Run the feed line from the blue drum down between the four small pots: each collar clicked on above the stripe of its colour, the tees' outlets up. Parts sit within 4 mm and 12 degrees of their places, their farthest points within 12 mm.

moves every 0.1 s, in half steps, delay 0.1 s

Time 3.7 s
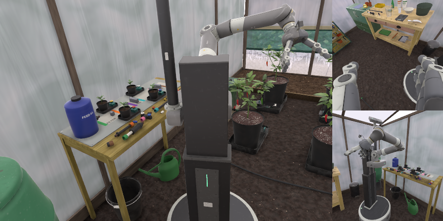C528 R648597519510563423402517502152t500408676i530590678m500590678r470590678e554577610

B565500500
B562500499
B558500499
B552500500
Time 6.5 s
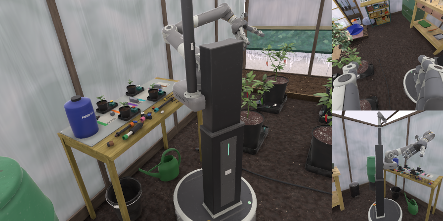C528 R625598642558563448424517437152t500408676i530590678m500590678r470590678e496577655

B501500581
B500500579
B500500577
B501500575
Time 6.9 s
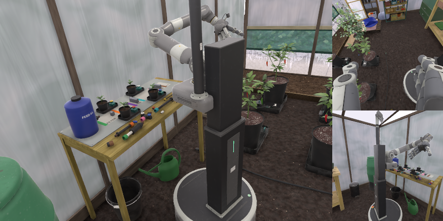C528 R602598660569563464442517420152t500408676i530590678m500590678r470590678e474577639

B501500571
B501500567
B501500563
B501500558
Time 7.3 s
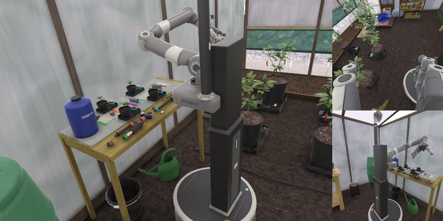C528 R579598670575563479461517410152t500408676i530590678m500590678r470590678e457577622

B501500552
R503500499 B501500546
B500500540
B500500534
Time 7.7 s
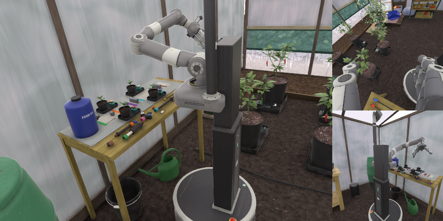C528 R561598674577563491475517405152t500408676i530590678m500590678r470590678e448577607

B500500526
B500500519
B500500512
R502500501 B501500506
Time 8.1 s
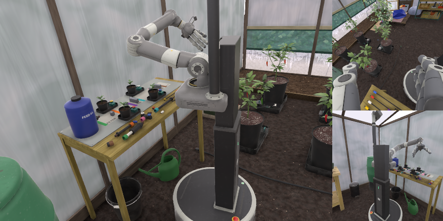C528 R553598675578563497483517403152t500408676i530590678m500590678r470590678e444577598

R502500501
hold
hold
hold
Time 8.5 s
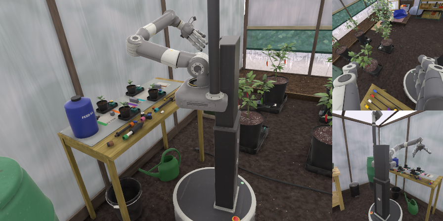C528 R552598675578563498483517403152t500408676i530590678m500590678r470590678e444577597

hold
R489508491490492502500t500503500i500497500m500497500r500497500
R475516476480484507500t500511500i500489500m500489500r500489500
R456526460470474509500t500511500i500489500m500489500r500489500
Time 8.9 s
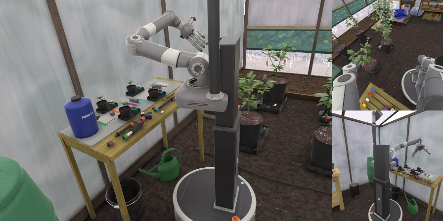C528 R550599674577564498487512402152t500410676i530588678m500588678r470588678e444576596

R443536450460464513500t500510499i500490499m500490499r500490499
R435542444454456515500t500508499i500490499m500490499r500490499
R434544441454454517500t500507500i500489500m500489500r500489500
R432544439454452517500t500506500i500488500m500488500r500488500
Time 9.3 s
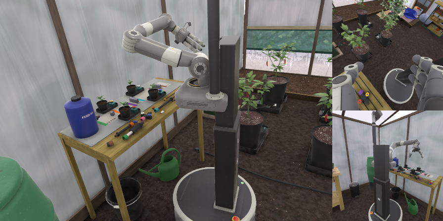C528 R537607662571571499517481403127t500422676i530573678m500573678r470573678e443567578

R432544439454450515500t500507500i500488500m500488500r500488500e535434408
R430546440456450516500t500507500i500488500m500488500r500488500e545434415
R432546441456450516500t500508499i500488500m500488500r500488500e552436424
R432544441459448515500t500509499i500488500m500488500r500488500e557438431
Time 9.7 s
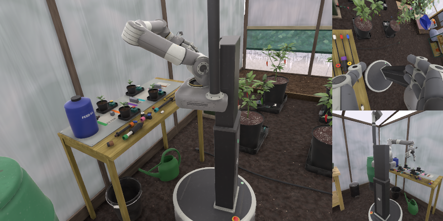C528 R521618648562578500555456429105t500430676i530558678m500558678r470558678e450553557

R432544441461446516500t500510499i500488500m500488500r500488500
R432546439463444517500t500510500i500488500m500488500r500488500
R432546441463444517500t500511500i500488500m500488500r500488500
R432544441465444516500t500511500i500489500m500489500r500489500
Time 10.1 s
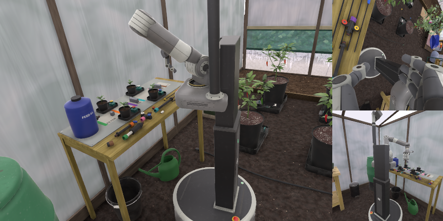C528 R506628635553585500582448475081t500440676i530544678m500544678r470544678e464540542

R431544443467442516500t500511500i500495500m500495500r500495500
R432546439467442516500t500512500i500496500m500496500r500496500e572448494
R432544441470440515500t500512500e570452504
R432544441471440516500t500507500i500499500m500499500r500499500e561458509
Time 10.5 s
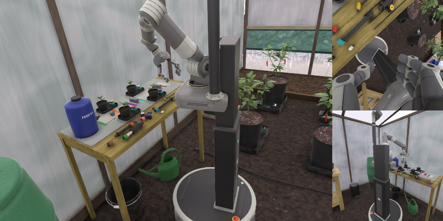C528 R490638621544590500587458527060t500453676i530536678m500536678r470536678e479530537

R432546441473438517500t500504499i500496499m500496499r500496499e554464516
R432546441476438516500t500503500i500499500m500499500r500499500e544470523
R434544441479438515500t500504500i500498500m500498500r500498500
R432544441480436516500t500511498i500496499m500496499r500496499
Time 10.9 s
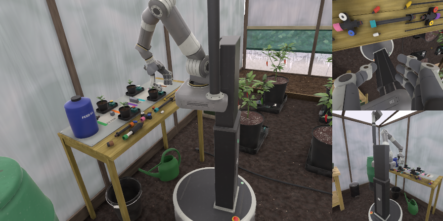C528 R475649608534594501565476572052t500459675i530534678m500534678r470534678e490522540

R432546441480436516500t500501500i500501500m500501500r500501500
R432546441482436516500t500500501
R431544443484436517500t500498501
R431544443487434516500
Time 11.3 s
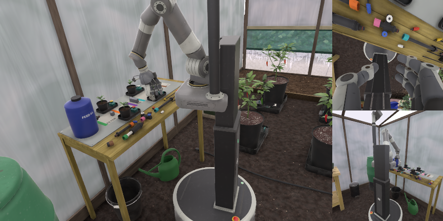C528 R459659594523597502522493597048t500463676i530534678m500534678r470534678e492520544

R431546443489434515500
R431546443489434515500
R431546443491434516500
R433546443494432515500
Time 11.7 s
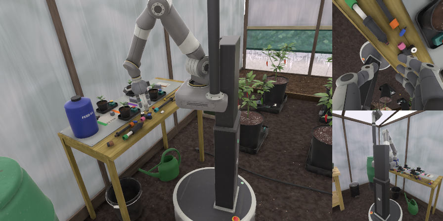C528 R444669580512599502471501596049t500462676i530535678m500535678r470535678e487522545

R433546443496432516500
R436544447498436514500
R440540451499444513500
R457532464500458511500
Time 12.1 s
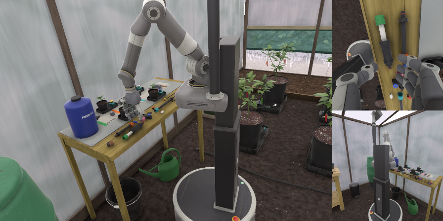C528 R429679567501600503428498569049t500462676i530535678m500535678r470535678e479527544

R472520479500472506500
R486510492500486504500
hold
hold
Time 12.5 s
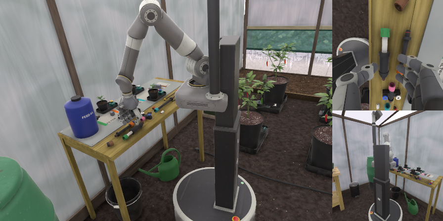C528 R423683563496600503416495554049t500462676i530535678m500535678r470535678e475530544

hold
R507512505
R515526506
R515538506498500499500
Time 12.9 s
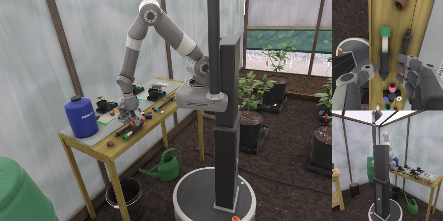C528 R424685563496600503417494555049t500462676i530535678m500535678r470535678e475530545

R514544504
R507540503
R502530501
R499514502
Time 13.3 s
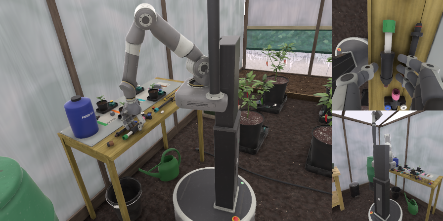C528 R426694564496600503416495555049t500462676i530535678m500535678r470535678e468534548

R500504500
R500500500
hold
Rt500504500i500496500m500496500r500496500
Rt500505500
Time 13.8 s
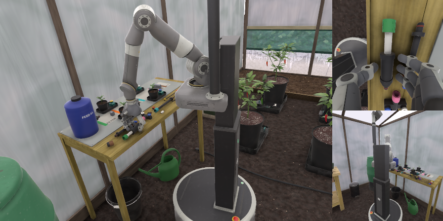C528 R426695564496600502416495555049t500462676i530535678m500535678r470535678e467535549

Ri500496500m500496500r500496500
Rt500505500i500496500m500496500r500496500
Rt500505500i500496500m500496500r500496500
Rt500505500i500496500m500496500r500496500
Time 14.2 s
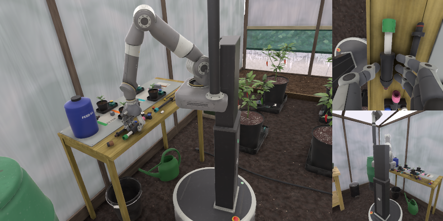C528 R426695564496600502416495555039t500468676i530530678m500530678r470530678e467535549

Rt500505500i500496500m500496500r500496500
Rt500505500i500496500m500496500r500496500
Rt500499500i500501500m500496500r500501500
Ri500501500m500496500r500501500
Rt500505499i500498500m500499500r500498500
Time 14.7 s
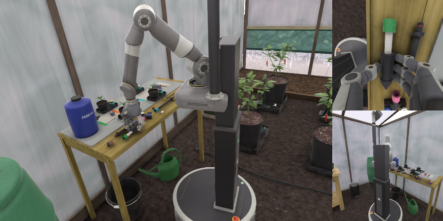C528 R426695564496600502416495555031t500470676i530527678m500525678r470527678e467535549

Rt500514496i500493499m500496499r500493499
Rt500522492i500489497m500492497r500489497
Rt500522492i500489497m500490497r500489497
Ri500488496m500489496r500488496
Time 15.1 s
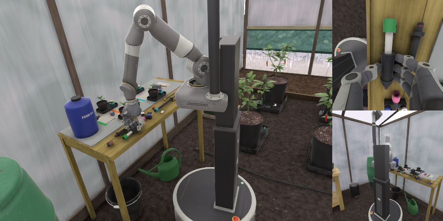C528 R426695564496600502416495555028t500473675i530526678m500525678r470526678e467535549

hold
hold
R500480500
R498458504
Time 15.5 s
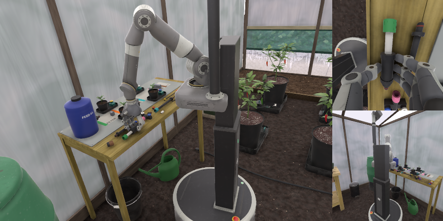C528 R426695564496600502416495555028t500473675i530526678m500524678r470526678e467535549

R494434508e547464485
R489414517500502500500
R484402523
R479402530
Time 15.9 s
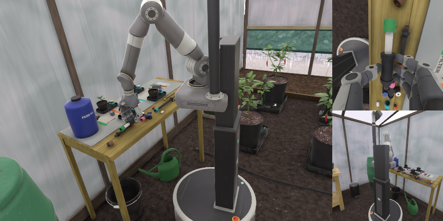C528 R424678567495600502417495555028t500473675i530526678m500524678r470526678e477528547

R469412543502502501500
R456426557
R445452574
R440474585502502501500
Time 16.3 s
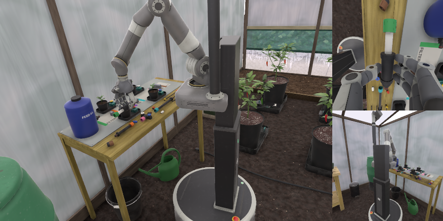C528 R417660577494600503417494556028t500473675i530526678m500524678r470526678e486521551

R437492586
R438498585
R437500586502502501500e443536526
R437500588501502503500e444538529
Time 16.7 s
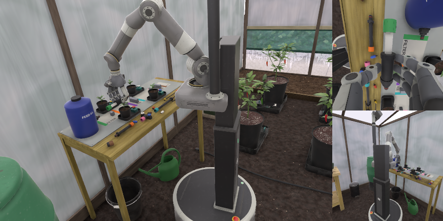C528 R403658597495600504418494557028t500473675i530526678m500524678r470526678e476527557

R437500586501502503500
R439500587501502503500
R440510585501502503500
R443524578
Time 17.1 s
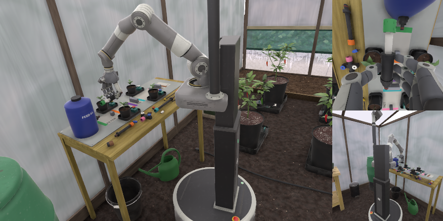C528 R389659616494600504419493558028t500473675i530526678m500524678r470526678e464536565

R460556555501502503500
R479586528
R491594507
R494584498
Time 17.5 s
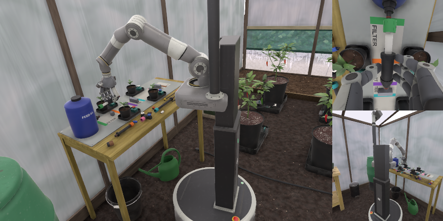C528 R381673627494600504420493559028t500473675i530526678m500524678r470526678e453549574

R497562492
R498540490501500503500
R499518493
hold
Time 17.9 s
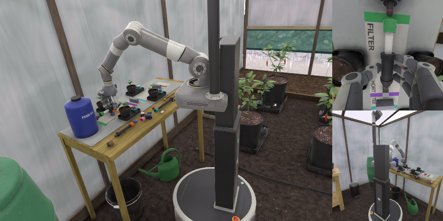C528 R380685625493600505420492559028t500473675i530526678m500524678r470526678e448556576

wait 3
R500500500
R499502497
R495504496500498500500
R494504493
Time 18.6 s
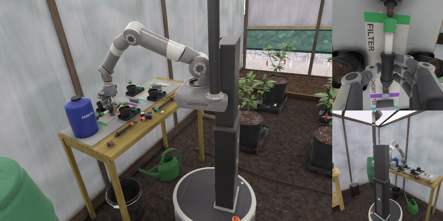C528 R380685625493600505420491559028t500473675i530526678m500524678r470526678e448557575

R495502491
R495500491502500501500
R493500491
R493500491
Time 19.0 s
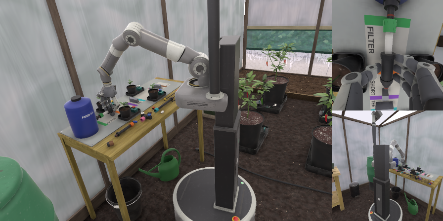C528 R378686623493600505419491558028t500473675i530526678m500524678r470526678e447557574

R494500493
R494500493
R493500491
R493500491
